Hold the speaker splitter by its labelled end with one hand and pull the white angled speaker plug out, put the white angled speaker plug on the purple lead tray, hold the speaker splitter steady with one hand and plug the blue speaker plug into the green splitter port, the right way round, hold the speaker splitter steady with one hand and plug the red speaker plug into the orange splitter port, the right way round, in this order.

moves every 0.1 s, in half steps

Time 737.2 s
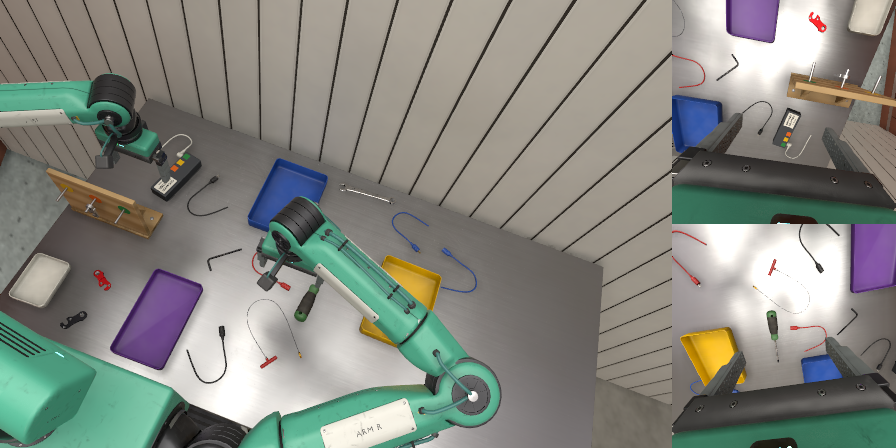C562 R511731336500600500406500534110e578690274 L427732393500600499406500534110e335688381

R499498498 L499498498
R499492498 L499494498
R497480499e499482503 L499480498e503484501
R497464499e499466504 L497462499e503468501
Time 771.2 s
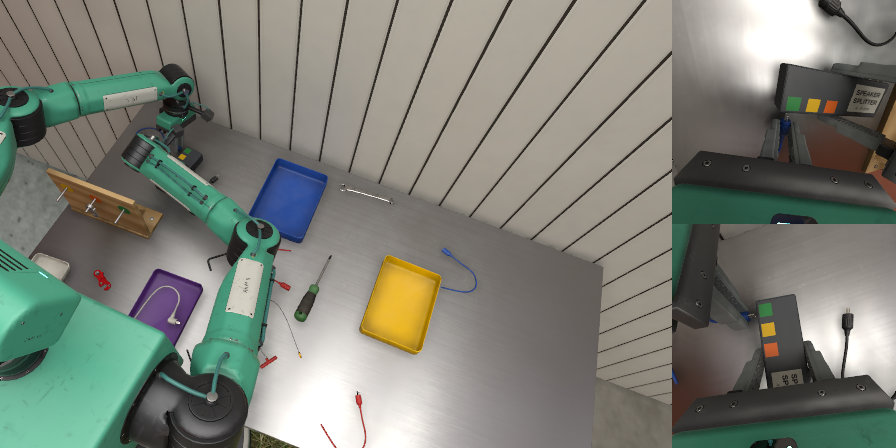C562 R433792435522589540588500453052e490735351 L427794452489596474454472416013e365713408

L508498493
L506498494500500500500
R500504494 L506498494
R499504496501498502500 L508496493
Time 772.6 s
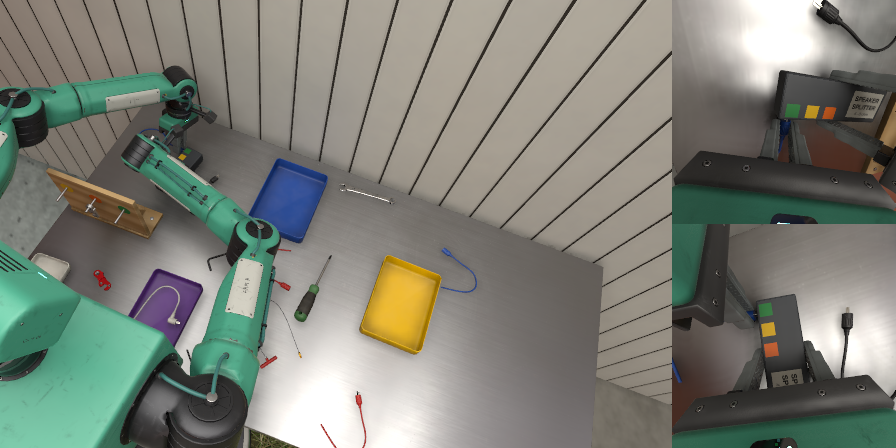C562 R433792435522589540588499453052e490735351 L429794451488596475454472416013e367713408

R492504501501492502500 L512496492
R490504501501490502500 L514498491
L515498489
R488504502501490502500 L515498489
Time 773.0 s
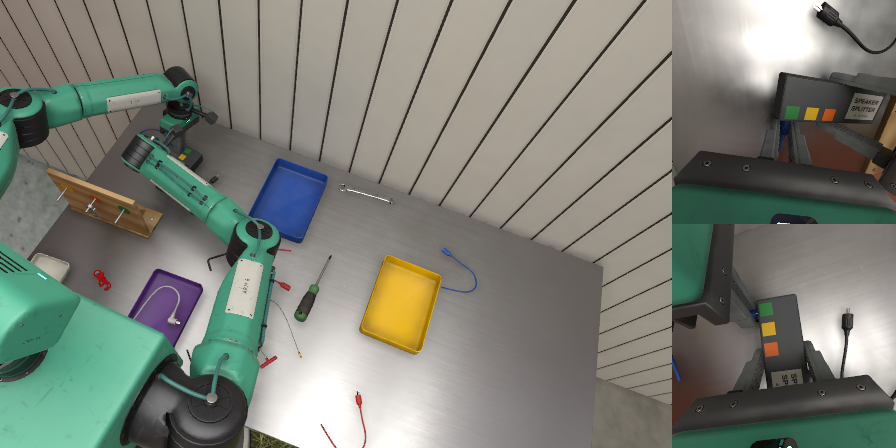C562 R433792435522589540589499454052e490735351 L430794451488596475454472416013e367713408

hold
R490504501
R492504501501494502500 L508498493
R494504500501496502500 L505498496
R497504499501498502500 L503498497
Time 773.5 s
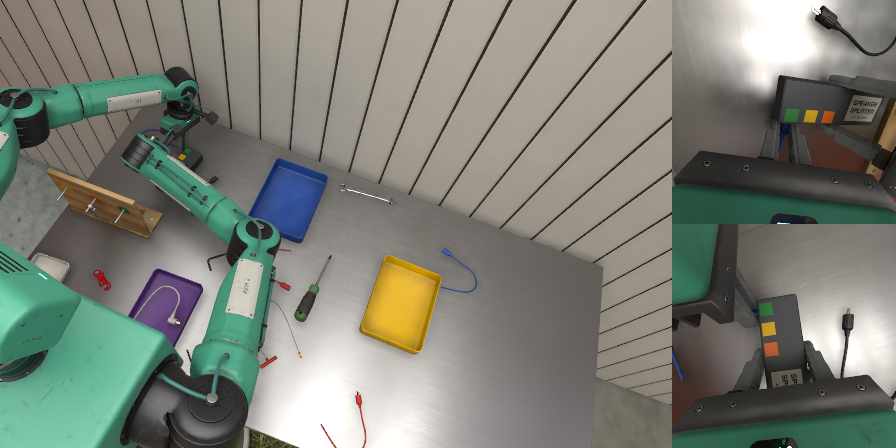C562 R433792435522589540589499454052e490735351 L430794451489596474454472416013e367713408

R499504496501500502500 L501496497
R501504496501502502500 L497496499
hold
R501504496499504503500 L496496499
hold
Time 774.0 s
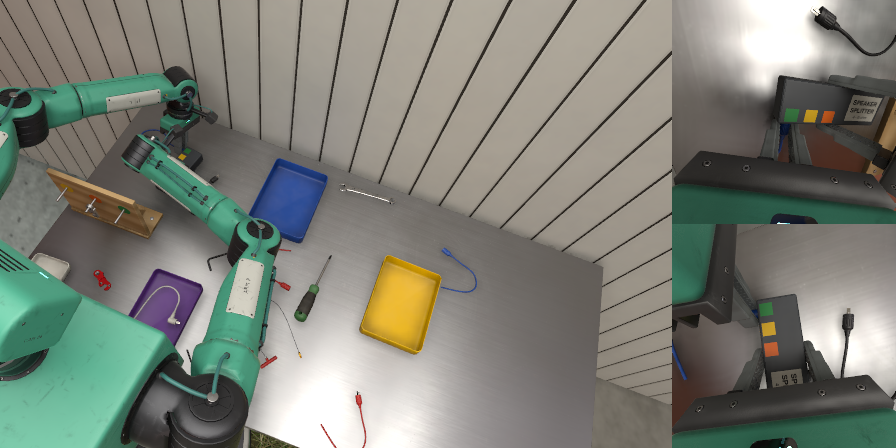C562 R433792435521589540589499454052e490735351 L430794451489596474454472416013e367713408

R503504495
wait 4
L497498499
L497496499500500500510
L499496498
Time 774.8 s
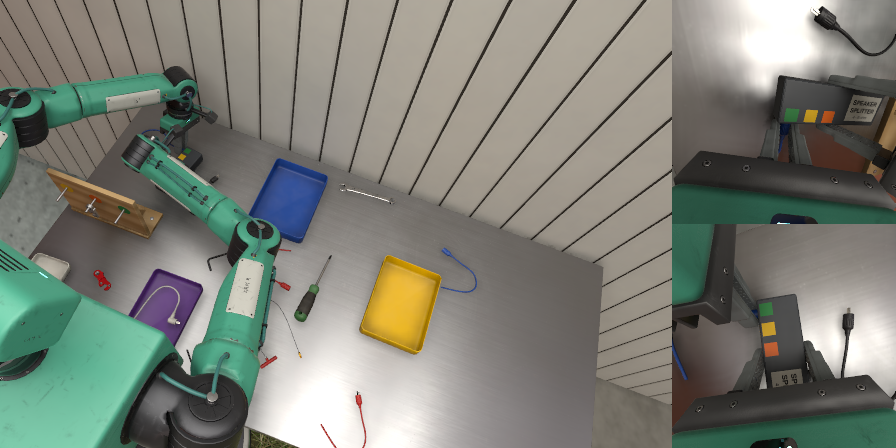C562 R433792435521589540589500454052e490735351 L430794451490596474454472416022e366713408

R503504495501502502522 L500492500
R503502495 L501480502
R500498494 L499464504
R497476490500502500500 L498448507
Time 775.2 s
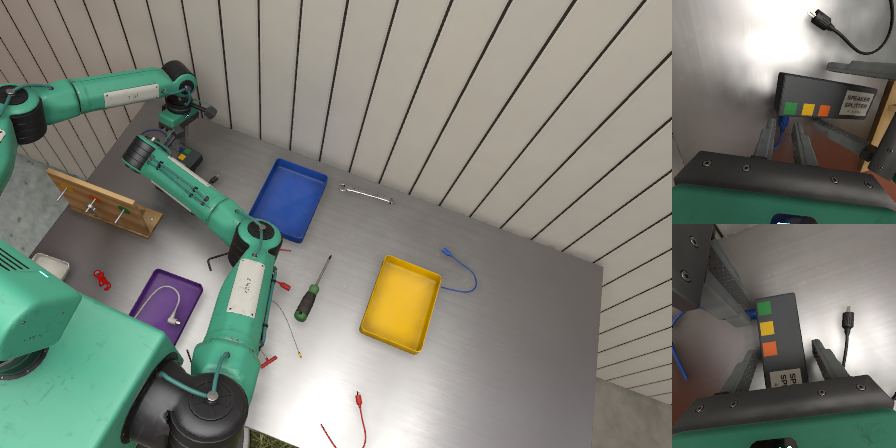C562 R433792435521589540589500453074e491736351 L430789452490596474454472416023e366711408

R497460484500502500500 L496440508
R504446473499506503500 L497446505
R517442463500510506476 L498460501
R540450449501518510500 L501480497
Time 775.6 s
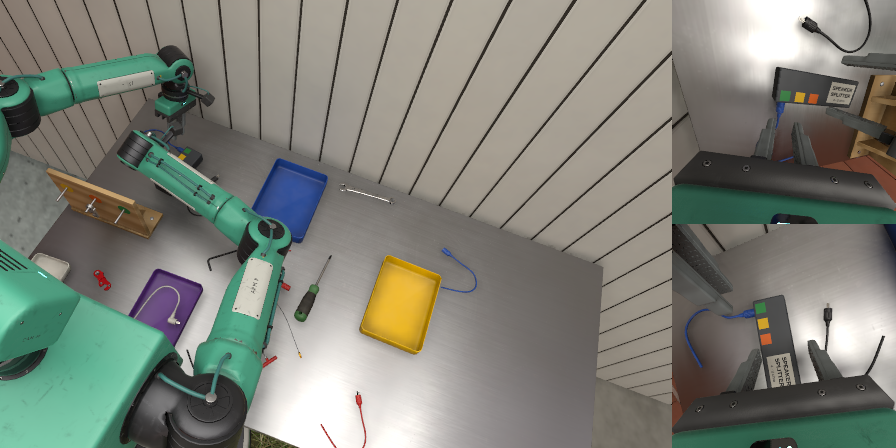C562 R435781429521590539586503449053e496733351 L429779454490596474454472416023e364706409

R564466439500526513500 L503490497
R584482428499534517500e593522463 L508492491499506498500
R596490420500540519500 L515484482499512496500
R599494417500542519500 L530470469496524489500
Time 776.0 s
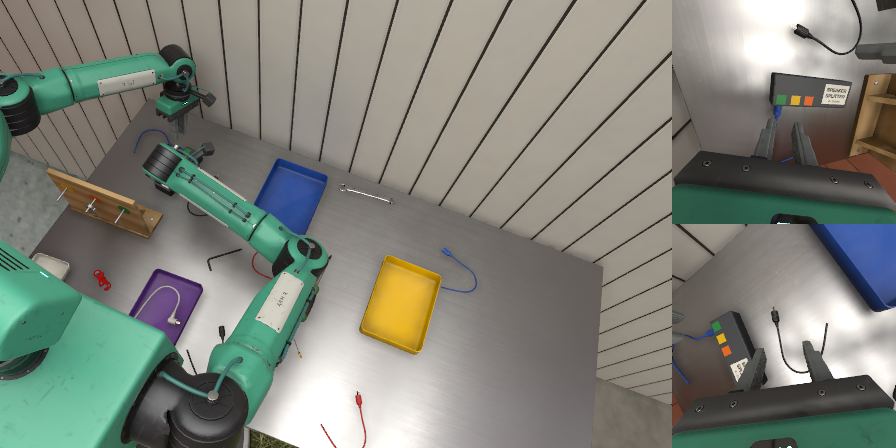C562 R453777414519592535569513429050e515738343 L431777452490596474448473419023e364705409

R598496413500542519500 L546456455494538483500
R599498411500542519500 L560446440493550477500
R599500411497542518500 L572438430491556473518
R597500411497542518500 L574434430491558473500
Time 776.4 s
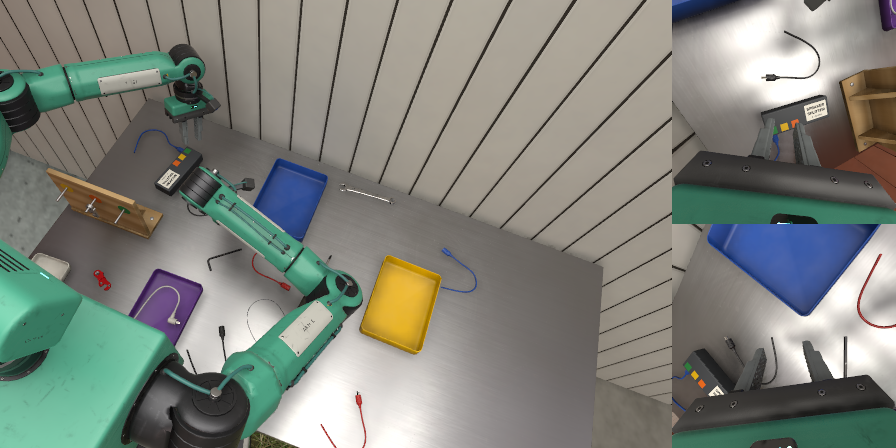C562 R473777396516594530543521412050e535745327 L445766439497596471418481446037e365703409

R597500410497544518500 L574432430493560473500
R595500410499544515500 L574434430493558471500
R596502408499544515500 L574434430494558468500e536482501
R592502409496544514500 L572434430496558470500e540484500
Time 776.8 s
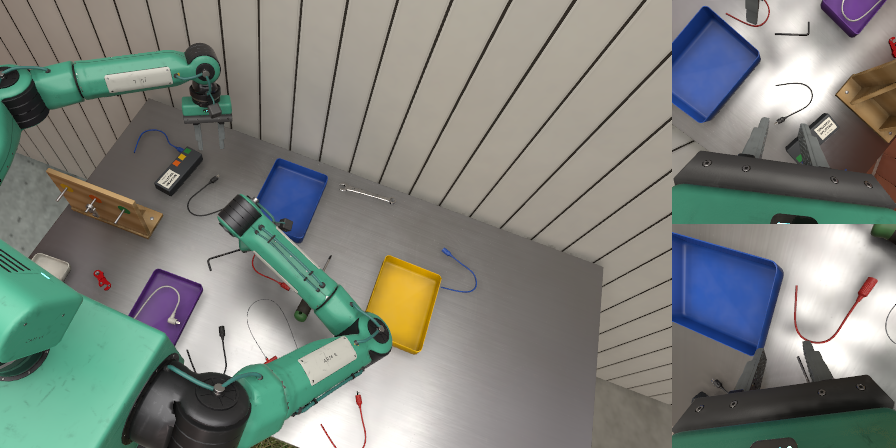C562 R493777377513596525511524404050e550749306 L460752425504594466401499486041e370699410

R592500409496544514500 L574434430498558469500e541488497
R590500408496542514500 L572436430498556469500e545494496
R589500406496542514500 L571434433498556467500
R585502405495544512500 L564442437501550470500
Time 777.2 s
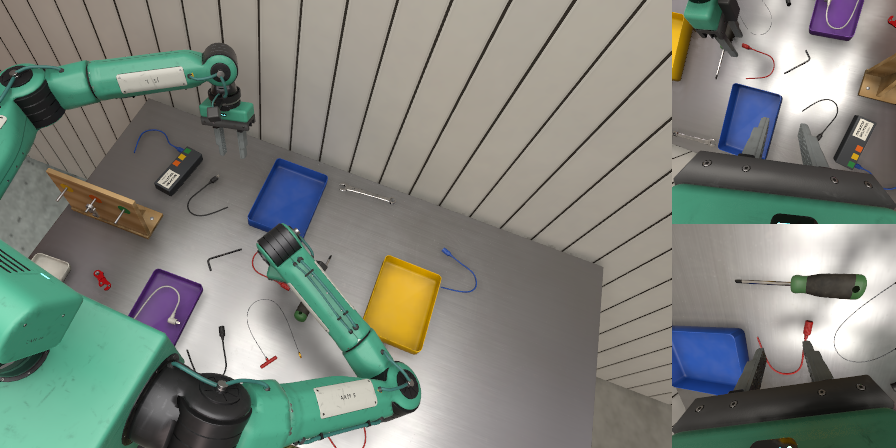C562 R512777357510598520478521405050e563747280 L476738411511592462407522528041e379697409

R585500405495544512500 L552450447502542474500
R584500403495544510500 L536464463500530481500
R582498402495544510500 L522476476500518487500
R577498401495542510500 L507488489500508494500
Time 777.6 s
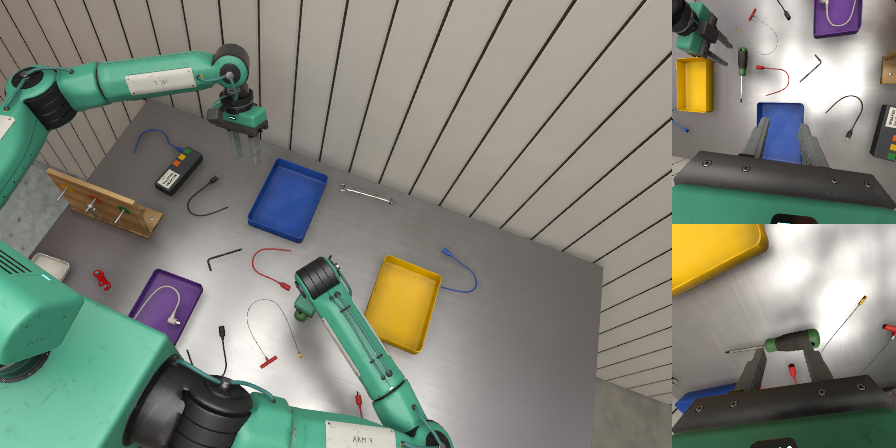C562 R530777337507599514447516417050e571734252 L484732403515591461417533545041e385696408

R575498400496542508500
R573498396494544508500
R569498395494544508500 L497500499500500500500
R570498391494544508500
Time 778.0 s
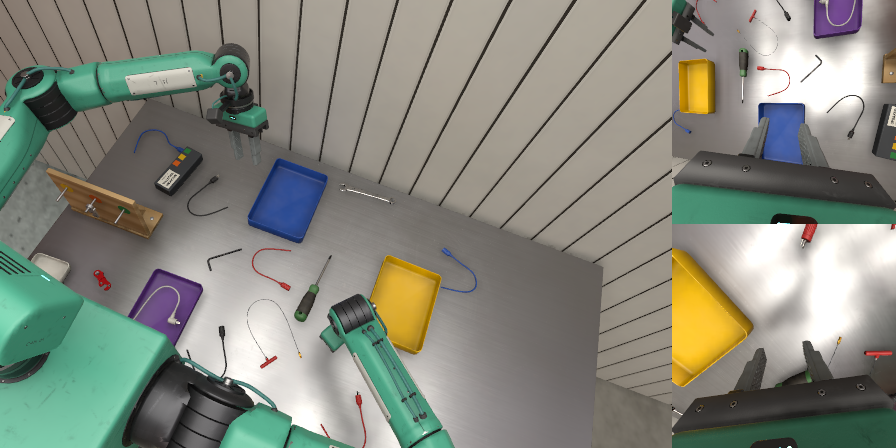C562 R545778314504600509422509438050e575703228 L484731403515591461418533546041e385696408

R562498387494544506500
R551502387494544506500e464336468 L496498499
R542508383494544506500e458370476
R527512390493542504500
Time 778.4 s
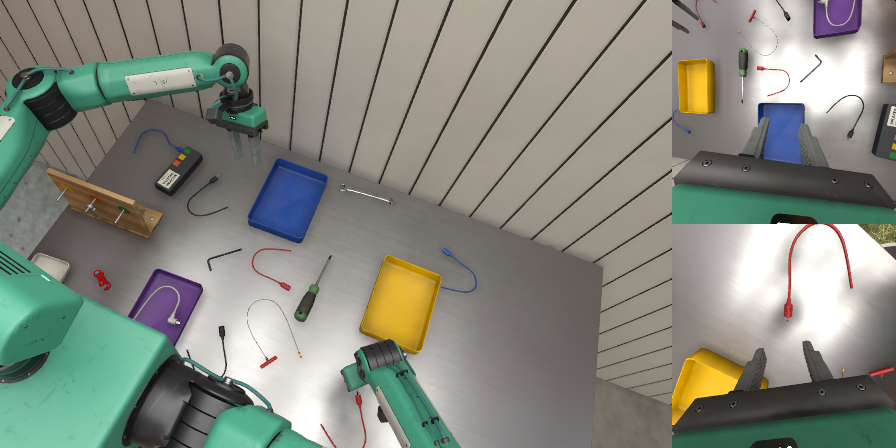C562 R556779291502600504406503466050e568666220 L484732403515591460417533546041e385696408

R513516403493538504500
R503514432495528504500
R499510458496516501500
R496504480498508501500
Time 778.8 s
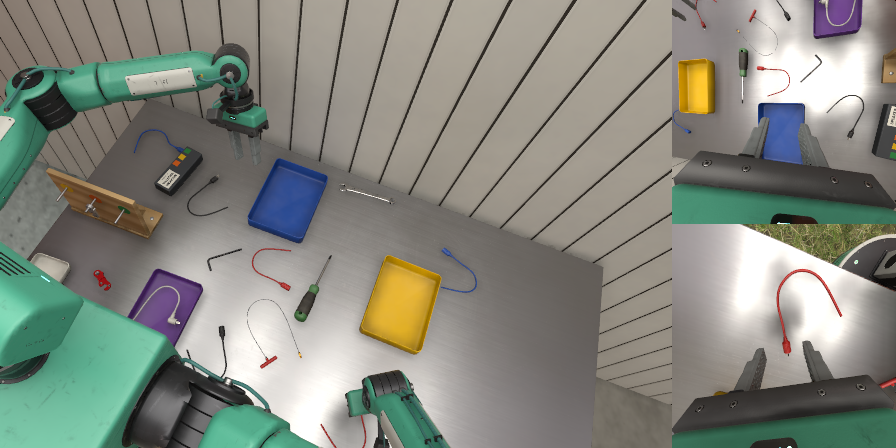C562 R557782278500600500401500483050e563656219 L484731403514591461417533546041e385696408

hold
R497498499
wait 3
R496498499 L496498499
R494498500 L494498500
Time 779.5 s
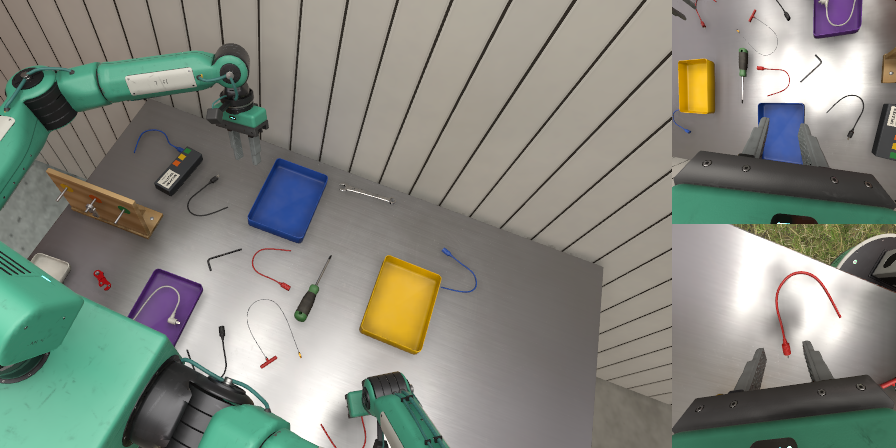C562 R556782278500600500401500484050e563656218 L484732403514591461417533546041e385696408

R494498500 L494498500
hold
hold
R497504499500500500464
R499510496
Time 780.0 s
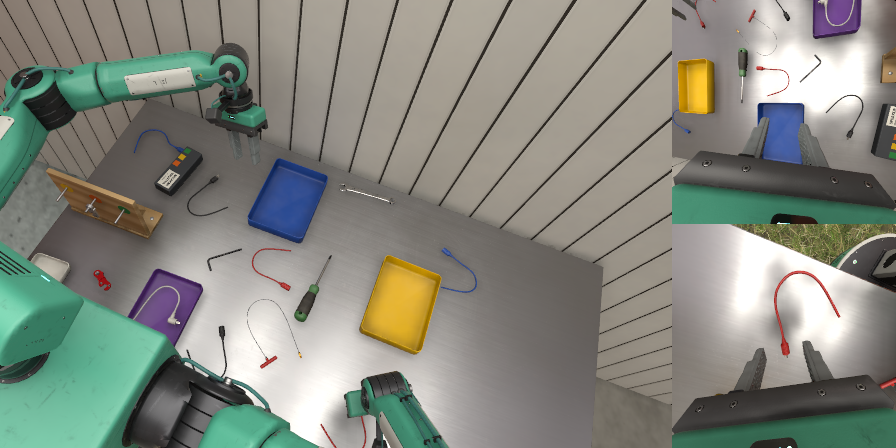C562 R556783278500600500401500484046e563656219 L483732404514591461417533546041e385696408

R498520494
R498528494
R498532494
R498534494
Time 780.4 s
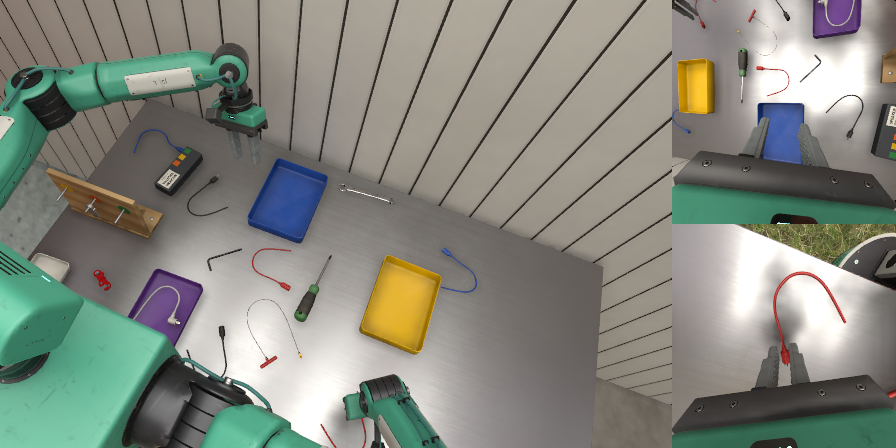C562 R556788277499600500401500484014e566661219 L483732404514591461417533546041e385696408

R499530496
R497524499
R497516499
R497508499499500498485
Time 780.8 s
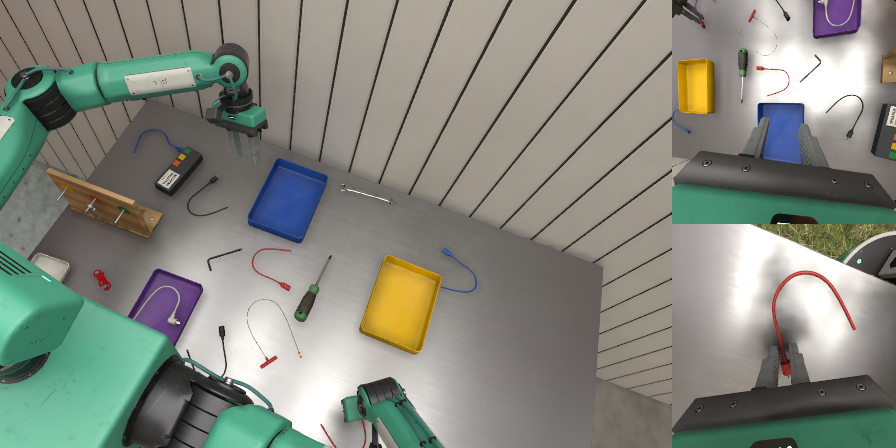C562 R556794277499600500401500484014e568667220 L483732404514591461417533546041e385696408

R497502499
hold
hold
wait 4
R497488499 L498508492
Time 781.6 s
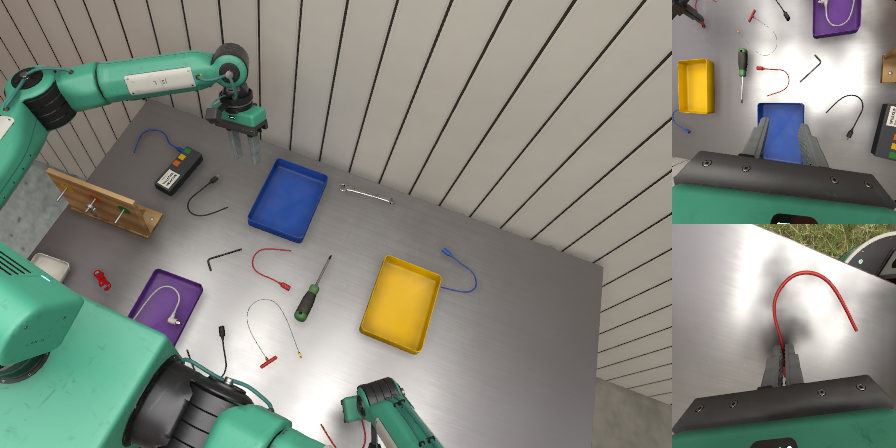C562 R556795277500600500401500484005e568667220 L483732404515591461417533546041e385696408

R497476499 L500520487
R497450503503496501500 L500536481
R492426509504490505500 L501544477
R486408521505480509500e465428488 L501540477
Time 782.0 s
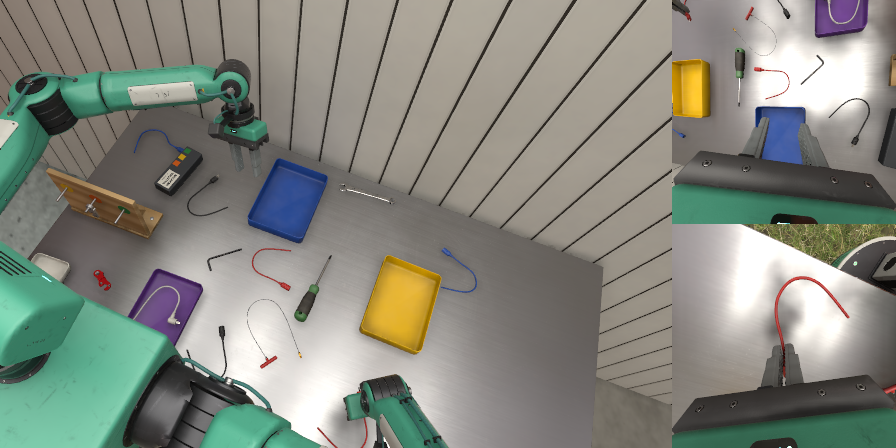C562 R556783278498600502402498479005e564658219 L484740400514591461417533546041e384700408

R476398537511468513500e460436481 L501528483
R466402557516456518500e470464478 L499516490
R455416574519448521500e491506478
R446436591522446522500
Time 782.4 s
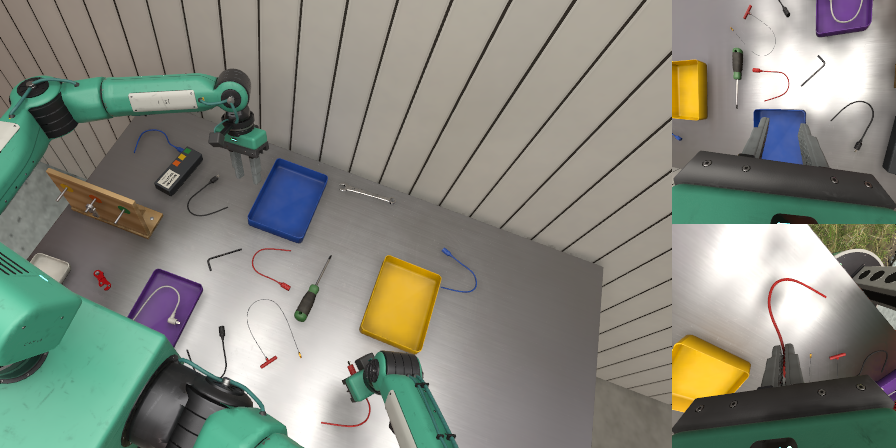C562 R548764291483598510415491448005e558649215 L484743398515591461417533546041e384702408

R441454603526446521500
R436472613529446518500
R432482615531448517500
R432490615533450517500
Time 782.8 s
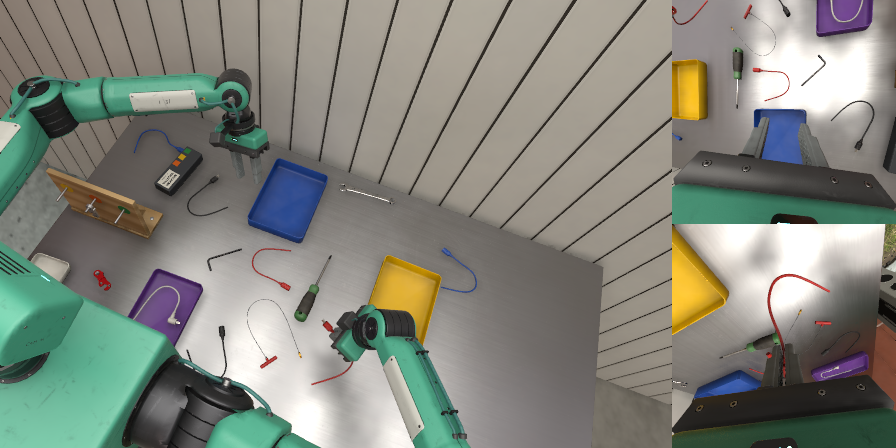C562 R535758315464591519444495417005e568671218 L485743398514591461417533546041e384702408

R432492615534452514500
R432494615537454511500
R432494615539454510500
R433494612541456510500
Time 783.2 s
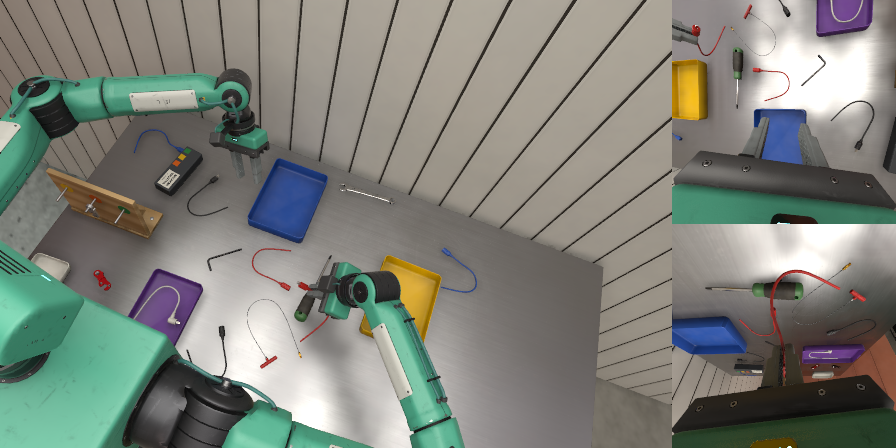C562 R522757340448581527475516404005e575708233 L485743398514591461417533546041e384702408

R432494615545458510500
R432494615547460508500
R434494614547462508500
R434494614549464507500
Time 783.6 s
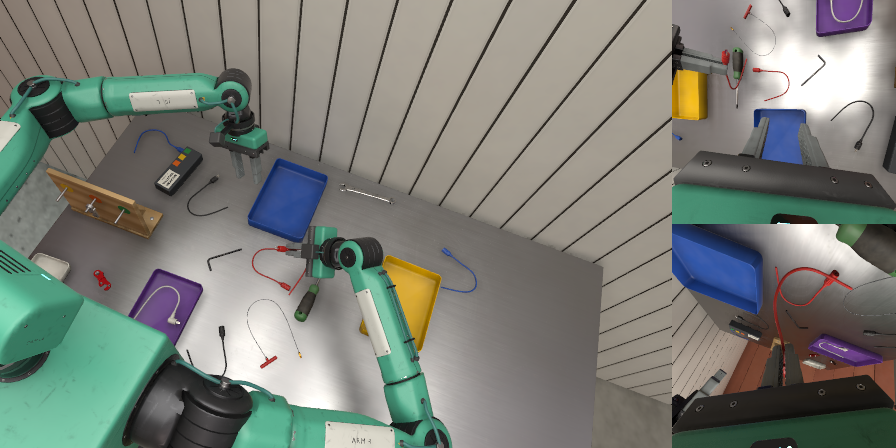C562 R508756364434567534502547412005e571735255 L484743398514591461417533546041e384702408

R434494614552466504500
R435492612554470504500e451568602
R437490609554472504500
R444490600549476503500
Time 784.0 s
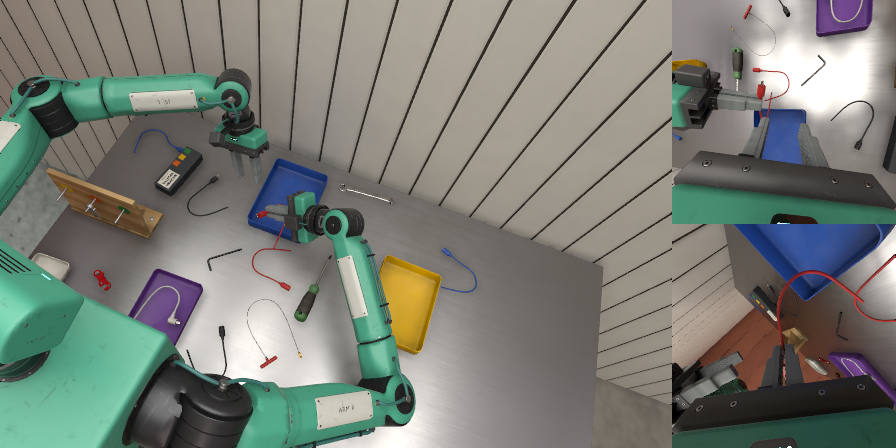C562 R495754388423550539518577439005e561751277 L485743398514591461417533546041e384702408

R452490585543482503500
R465492560530488501500
R478492537519494500500
R490496516510498499500
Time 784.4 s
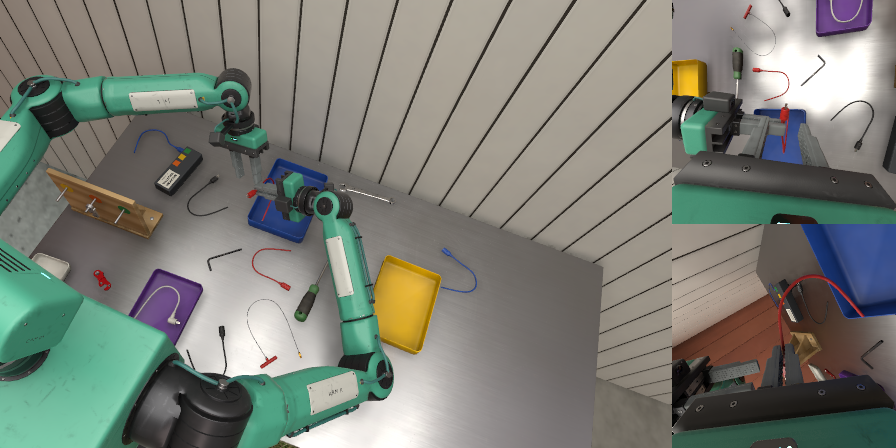C562 R488753400419541542522587456005e552757290 L484743398514591461418533546041e384702408

hold
hold
hold
hold
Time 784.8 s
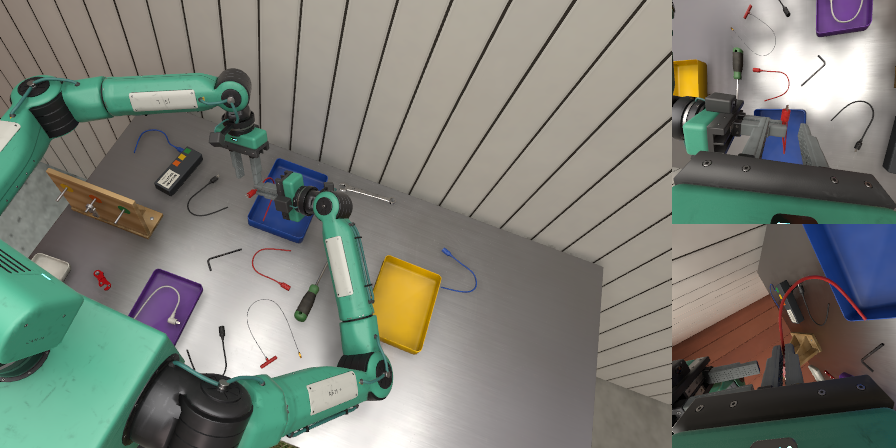C562 R489753400419541542522588457005e552757290 L484743398514591461417533546041e384702408

hold
hold
hold
hold
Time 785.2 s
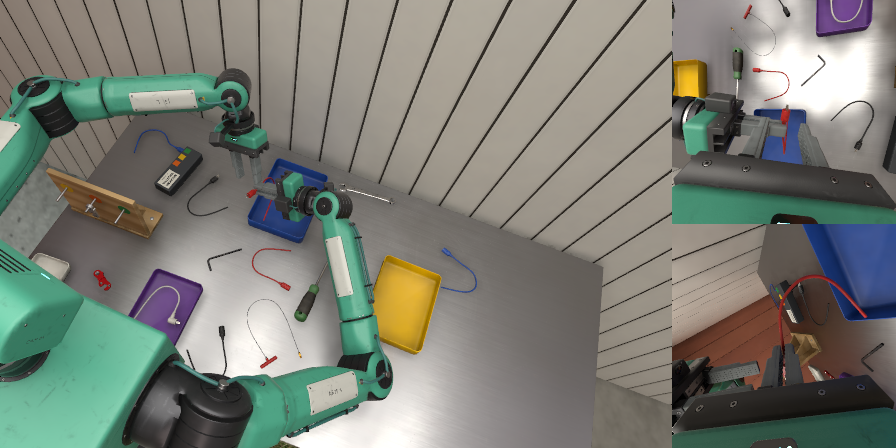C562 R489753400419541542522587457005e552757290 L484743398514591461417533546041e384702408

hold
hold
hold
hold
L499504496498500501485
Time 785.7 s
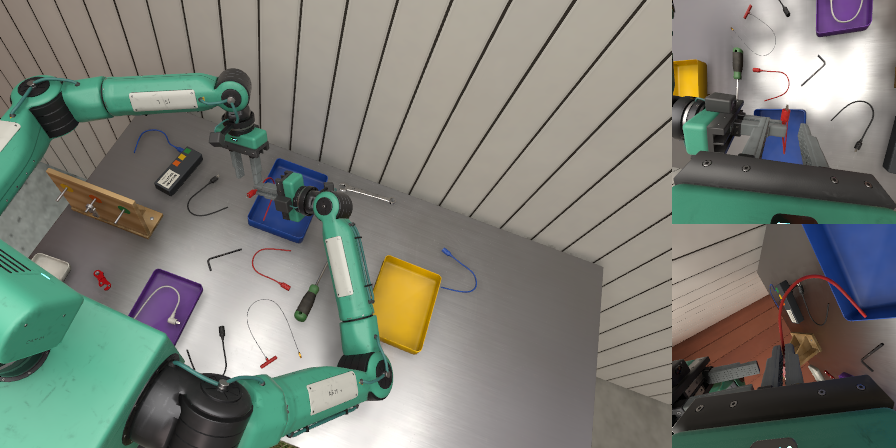C562 R489753400419541542522587457005e552757290 L484743398514591460417533546041e384702408

L500512494496500501500
L501524491495500504500
L501530491495500504500
L503532489494500502500
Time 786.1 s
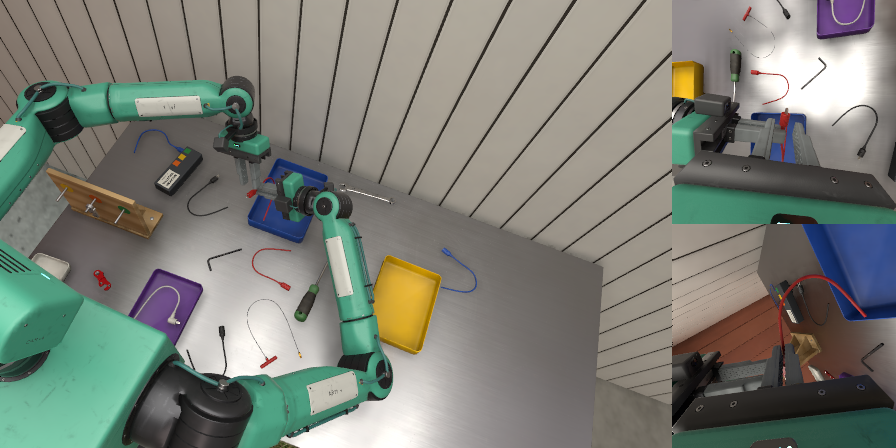C562 R489753400419541542522587457005e552757290 L485748396512589457417533545026e386705407

L503530489496500501500
L501526489
L501520489
L499512492
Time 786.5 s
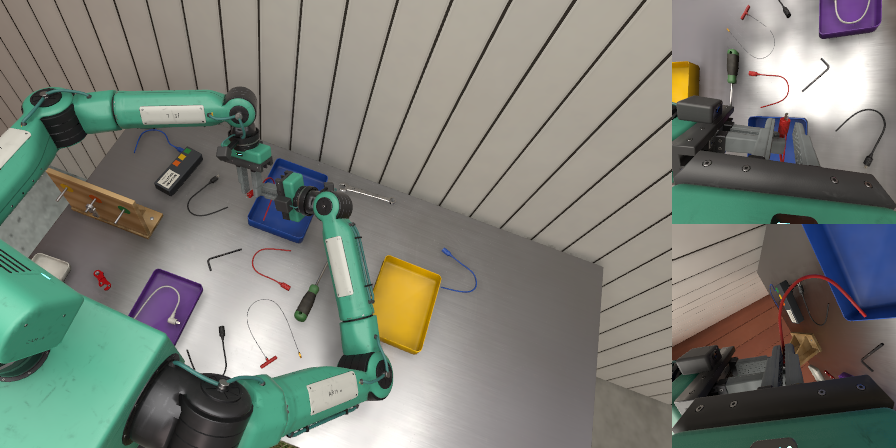C562 R489753400419541542522587457005e552757290 L486754394512589456417533544026e387709406

L499504496
hold
L497498499500500500475
L497498499
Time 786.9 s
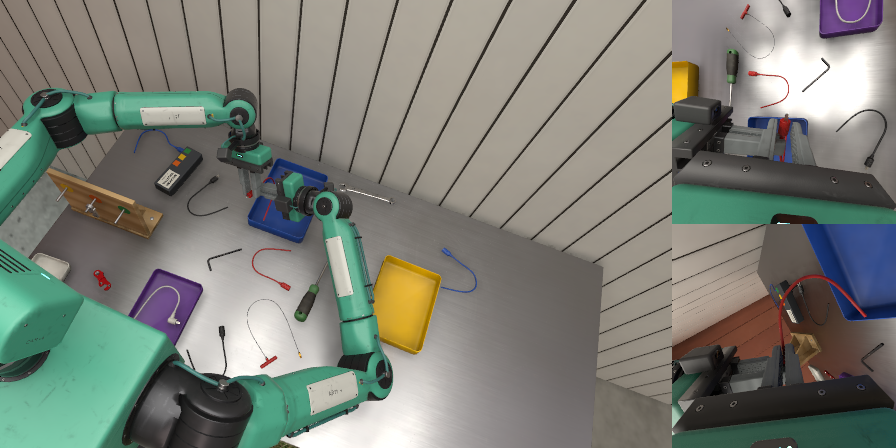C562 R489753400419541542522587457005e552757290 L486754394512589456417533544013e387709406

hold
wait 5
R497496499500500500519
hold
hold
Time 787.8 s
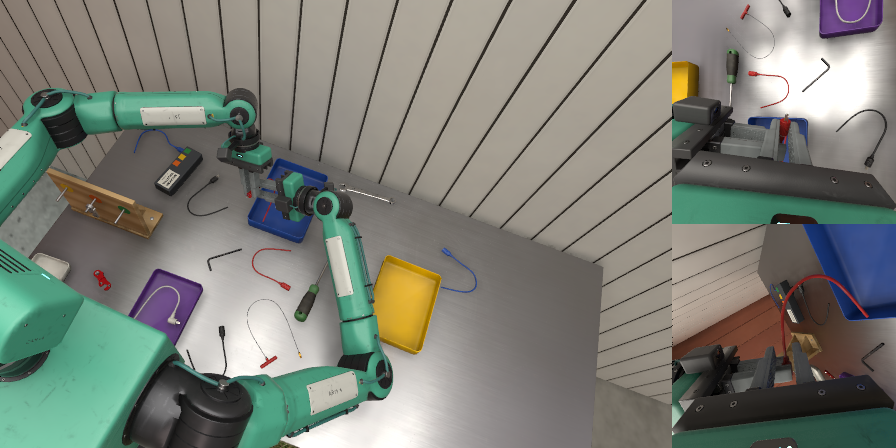C562 R489753400419541542522587457024e552757290 L486754394512589456417533544013e387709406

hold
hold
hold
R503496495
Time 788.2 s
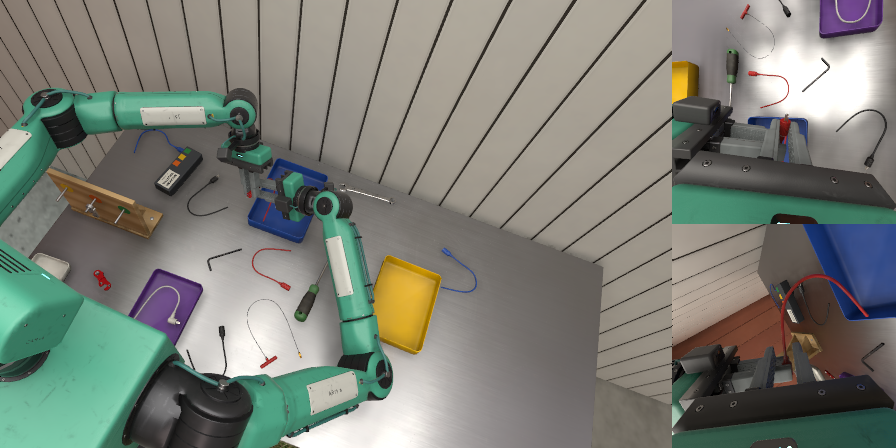C562 R489753400419541542522587457024e552757290 L486754394512589456417533544013e387709406

R512492492
R523488488 L489498504501496502500
R533484485501500496500 L475500514501490508500
R519488487501502489500 L453502530499478517500
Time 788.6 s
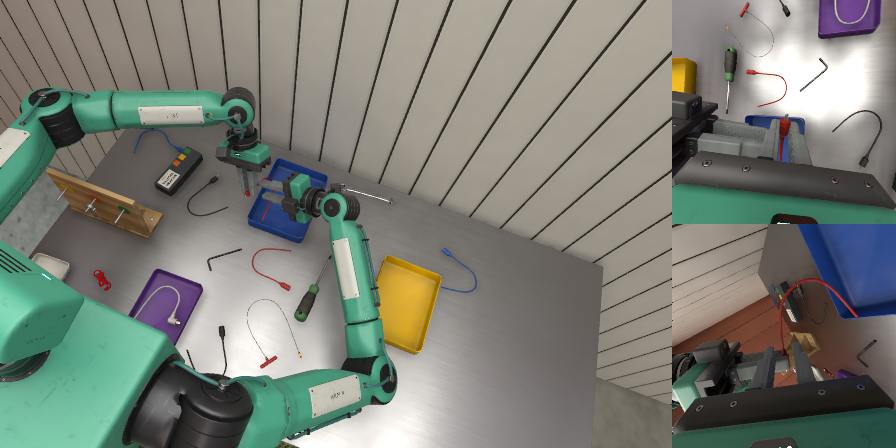C562 R494751398420542542523587457024e554756287 L484754396511589456414531541013e385709407

R491500499501502479500 L430502544497466524500
R454518513501502466500 L411502556498456532500e449480510
R419532529500504456500 L401502564499450536500e444474510
R398544535500504449540 L395500570500448538500e444472508
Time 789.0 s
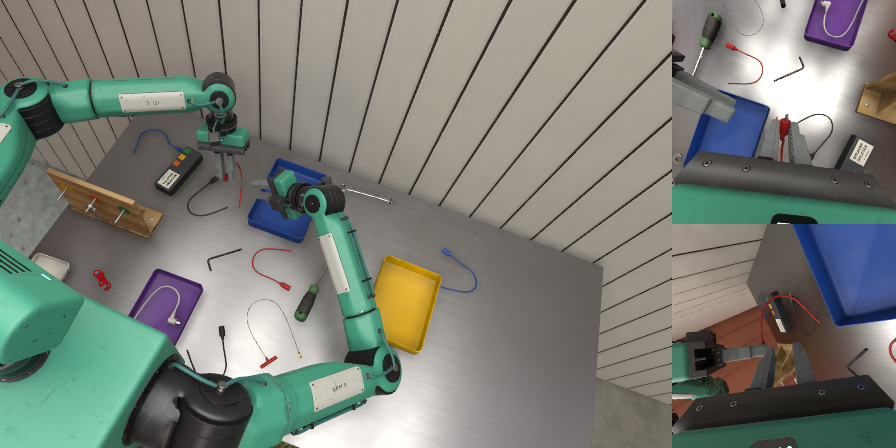C562 R486755401432559544541580457024e554752294 L467755407504591458401510512013e374705409

R394546535500504449540 L395500570502448537500
R394544535498502448540 L395498570504446539500
R394544535496502449540 L394498568506446538500
R394542535496500449524 L395498570506446538500
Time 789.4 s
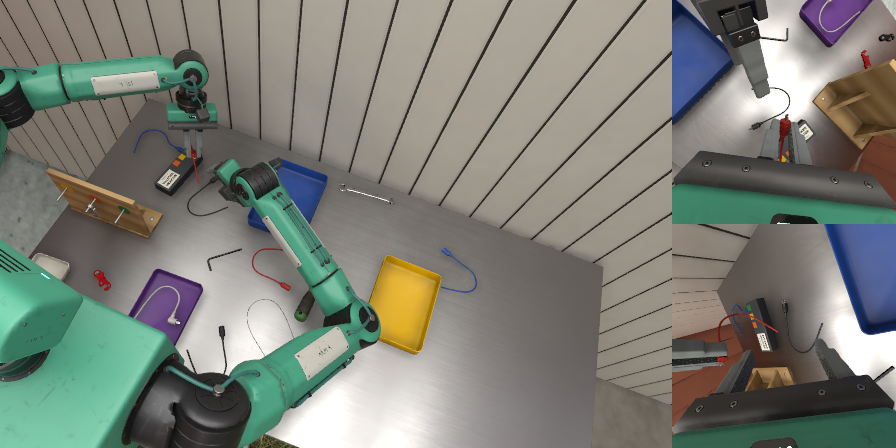C562 R464765409459580544567559454093e542749317 L445755423495591460405483473013e361700409

R395542534493500447500 L395500570508446537500
R397542533491498448500 L396504570510446539500
R399540531490498449500 L402512566512448536500
R402538528491498453500 L414526558511450534500
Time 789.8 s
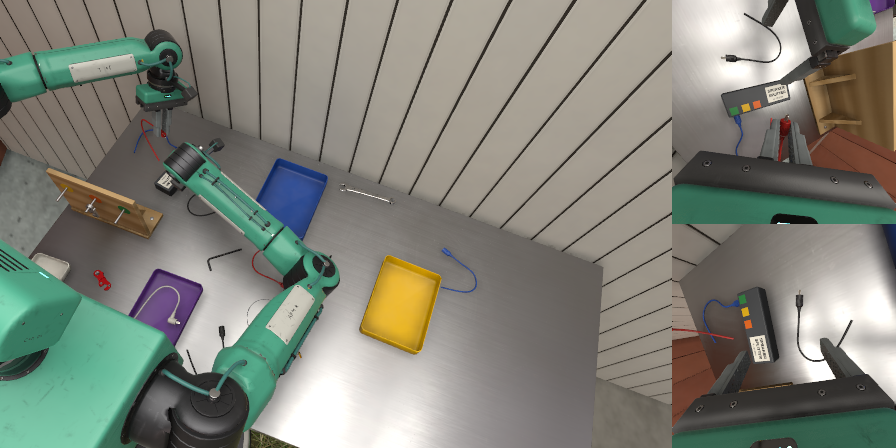C562 R442775417492592538584527452096e518742340 L423757438486591462431463438013e353697409

R411532525490498457500 L431546546512456530500
R435524519491498467500 L459568528509466522500e511520501
R459514511495498478500 L490584509507478515500
R482508504496500489500 L515586493502490508500
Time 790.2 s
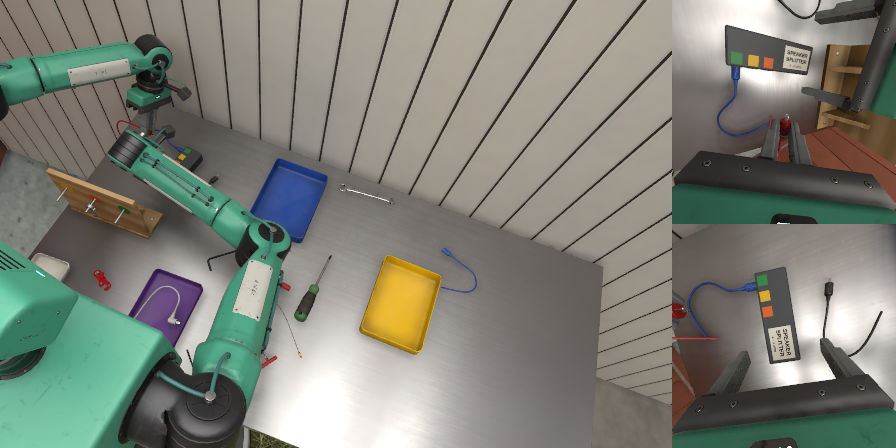C562 R427780422515593532588502453096e495735350 L413771445480591463456458421013e353700409

L527582485
L525566486501500497500
L515544489
R499498496 L508522493
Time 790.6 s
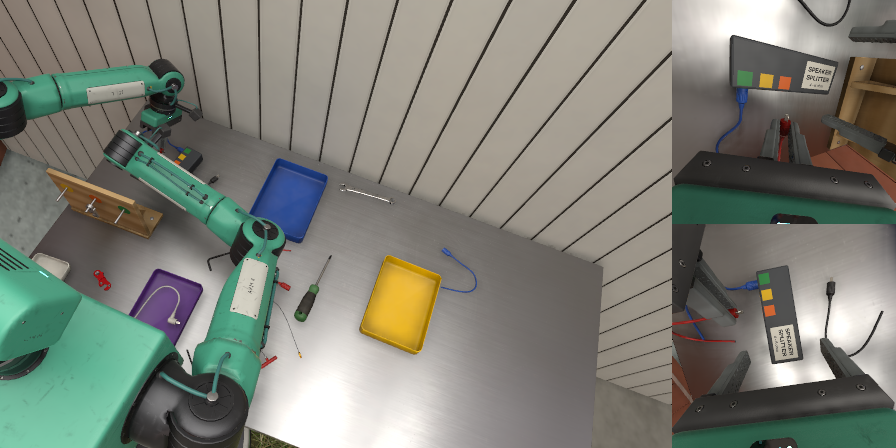C562 R426781422517593531588500452096e492734351 L417785443480591462457457420013e358708408

hold
hold
hold
hold
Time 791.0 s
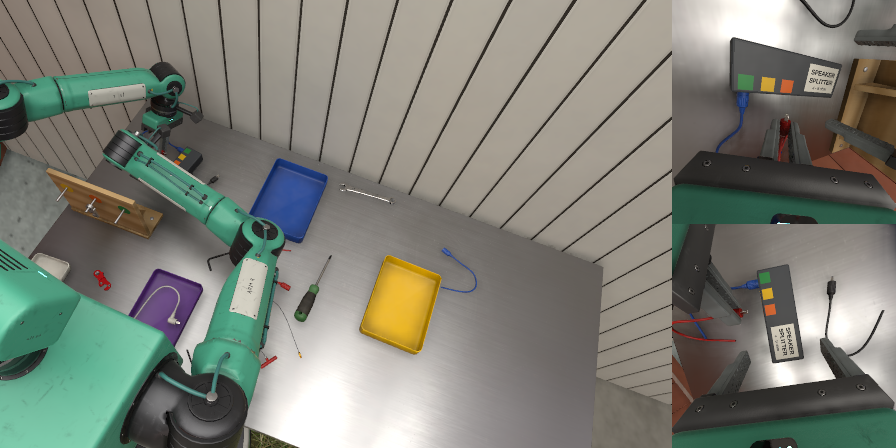C562 R426781422517593531588500452096e492735351 L418787443480591463457458420013e358709408

hold
R503498497 L503496495
R505498496
L503496497
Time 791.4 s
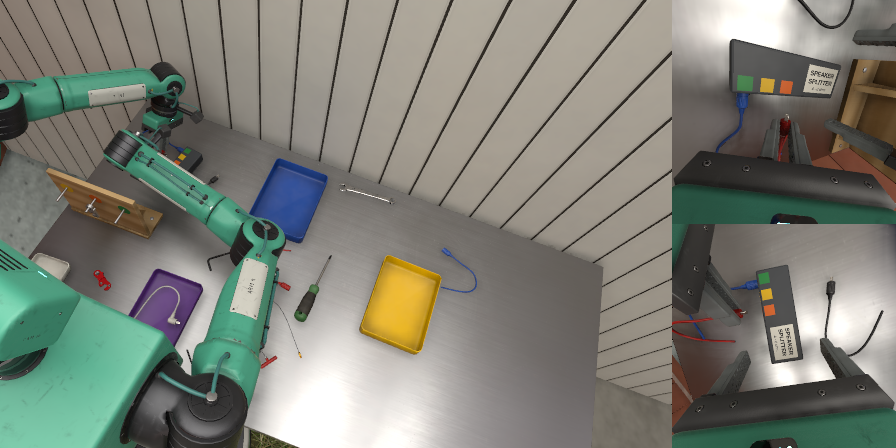C562 R427781422517593531588500452096e493735351 L418786443480591463457458420013e358709408

hold
hold
R502504499500500500478 L501502497
R503512501 L501506496
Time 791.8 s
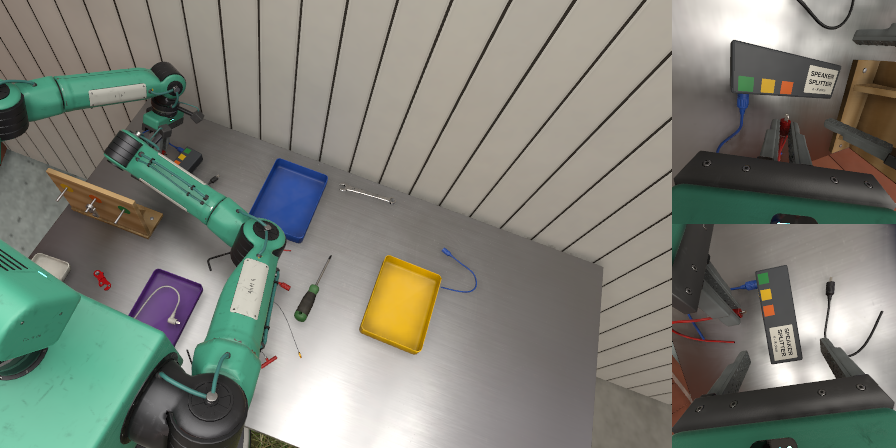C562 R427781422517594531588500452088e493735351 L418787443480591463457458420013e358709408

R504524505 L501516496499498498500
R505534509 L503524495
R507540508 L504526494501500497500
R509538508 L506524494501500497500
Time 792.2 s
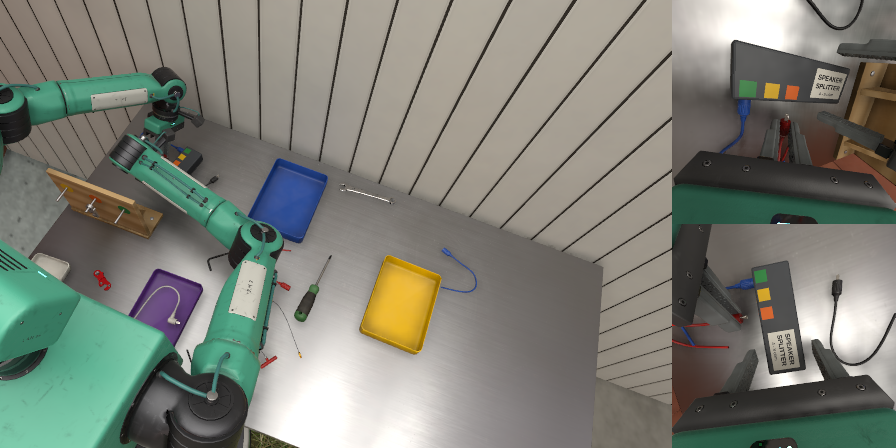C562 R428788424517594531588500452074e491737350 L419791442482591462457458420013e359711408

R508528506 L508516493501500497500
R503516503502500499466 L510508492
R502506499
L504498494
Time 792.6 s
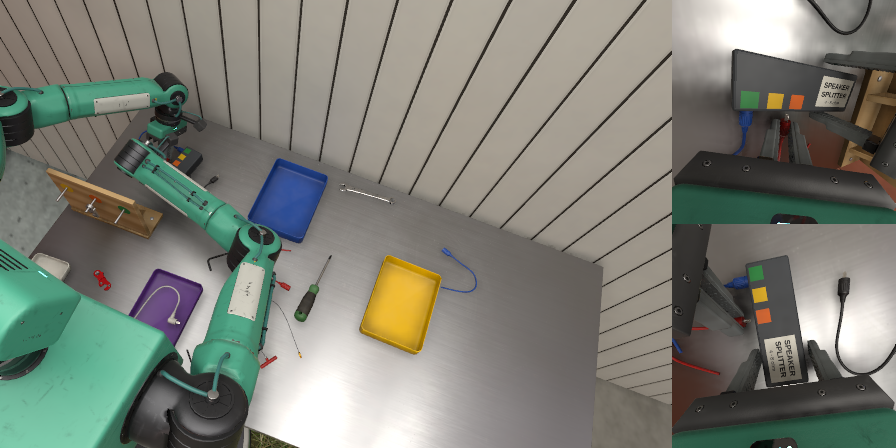C562 R428793426517593531588500452053e491739349 L420794442483591463457459420013e360713408

hold
hold
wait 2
L503496497
L505496496
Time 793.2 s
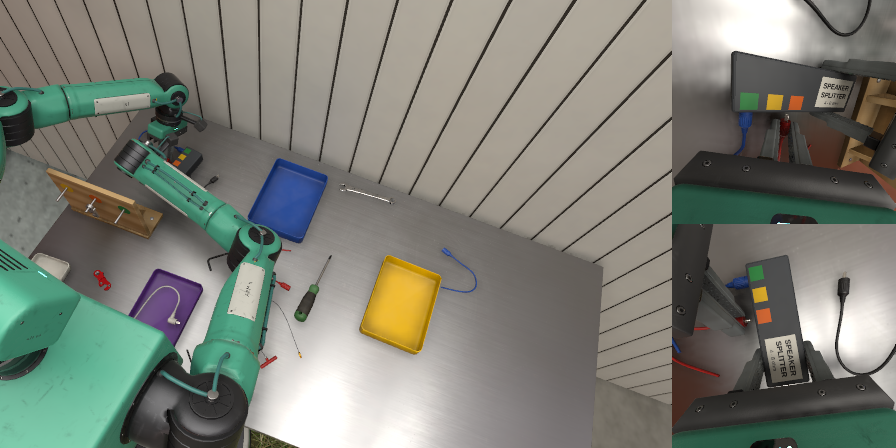C562 R428793426517593531588500452052e491739349 L421794441483591463457459420013e360713408

L504496494
L506498494
L506498494
L508498493
